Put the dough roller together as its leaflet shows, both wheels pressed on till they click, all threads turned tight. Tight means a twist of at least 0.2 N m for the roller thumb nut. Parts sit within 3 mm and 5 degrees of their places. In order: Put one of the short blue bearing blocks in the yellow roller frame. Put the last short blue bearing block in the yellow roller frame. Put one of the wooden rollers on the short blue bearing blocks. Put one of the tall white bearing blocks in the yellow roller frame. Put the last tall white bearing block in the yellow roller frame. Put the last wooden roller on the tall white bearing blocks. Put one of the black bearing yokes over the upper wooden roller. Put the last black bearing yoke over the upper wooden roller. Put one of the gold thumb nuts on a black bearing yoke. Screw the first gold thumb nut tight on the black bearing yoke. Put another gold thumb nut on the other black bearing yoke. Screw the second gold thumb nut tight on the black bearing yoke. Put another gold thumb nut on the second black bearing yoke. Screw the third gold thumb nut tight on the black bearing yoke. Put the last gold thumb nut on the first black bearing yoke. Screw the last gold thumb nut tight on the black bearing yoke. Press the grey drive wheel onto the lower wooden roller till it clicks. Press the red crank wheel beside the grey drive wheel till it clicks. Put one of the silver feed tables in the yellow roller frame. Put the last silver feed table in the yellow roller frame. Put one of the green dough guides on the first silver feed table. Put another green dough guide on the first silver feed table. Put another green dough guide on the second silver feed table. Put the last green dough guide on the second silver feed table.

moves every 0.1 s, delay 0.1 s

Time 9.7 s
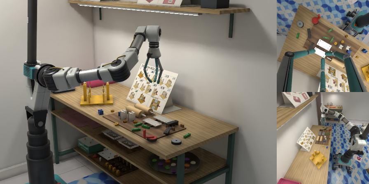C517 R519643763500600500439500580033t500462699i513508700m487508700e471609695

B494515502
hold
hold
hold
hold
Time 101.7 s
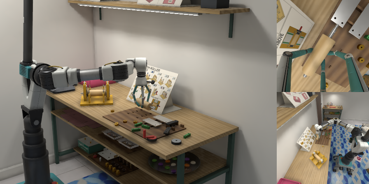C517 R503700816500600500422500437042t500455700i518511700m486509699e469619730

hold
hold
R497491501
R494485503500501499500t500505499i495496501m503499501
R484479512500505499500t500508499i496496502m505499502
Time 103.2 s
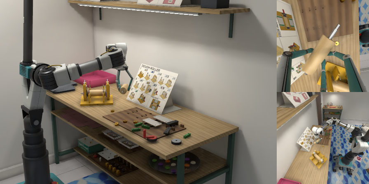C517 R467680848500600499401500511040t500456699i515511702m486510702e463606755

R438473552500550500500
R438473552500550500500e464481553
R438472553500549500500e459479553
R437472553501548499500
R437472553501545499500
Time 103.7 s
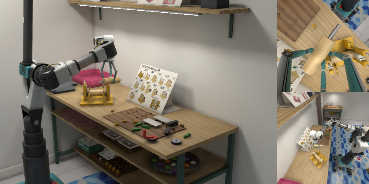C517 R443670869499600499429500571040t500456699i515510702m486510702e450598776

R438476551500541500500
R443483548500536500500e447495549
R454497539500529500500e456501539
R466512528501522500500e470506528
R480526515501516500500e487512517
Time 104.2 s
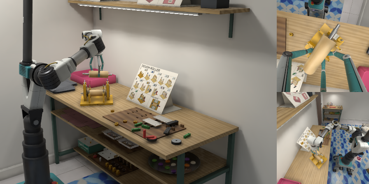C517 R421664888499600499473500596040t500456699i515511702m486510702e431593795

R491535507501513500500e498515509
R496535502
R498530499
R499521499
R499511499500501500500
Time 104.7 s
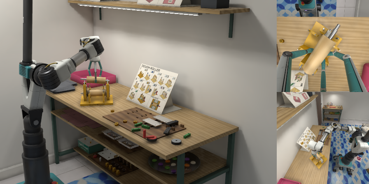C517 R418676891499600500486499599040t500456699i515511702m486510702e429598799

hold
R499500499
hold
hold
hold
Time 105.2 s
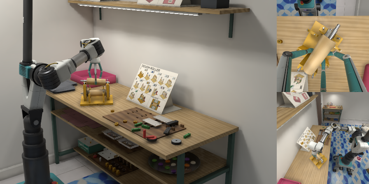C517 R418679891499600500487499599040t500456699i515511702m486510702e430600799

hold
R499498499499500499500
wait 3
R499498499500500500500
hold
hold
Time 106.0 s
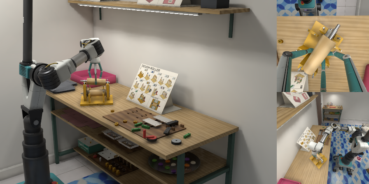C517 R418679891499600500487500599040t500456699i515510702m486510702e429600800

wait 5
R499499499
hold
hold
R498499498500500497500
R497499497500500495500
R495499497500499492500
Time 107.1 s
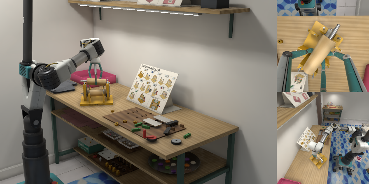C517 R418679891499600500487500599040t500456699i514510702m486510702e429600799

R495499497501499491500
R495499498
hold
R498498499500500498500
hold
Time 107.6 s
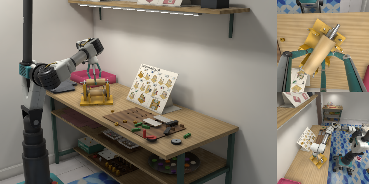C517 R418679890508600501486500599040t500456699i515510702m486510702e428597799

hold
hold
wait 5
R500498500
hold
R499499500
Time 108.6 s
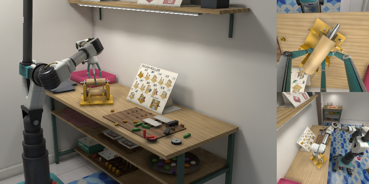C517 R418679890509600501486500599040t500456699i515510702m486510702e428597799

R499503499
R498506499
R499510499
R499512499e501507503
R499513499e500506503
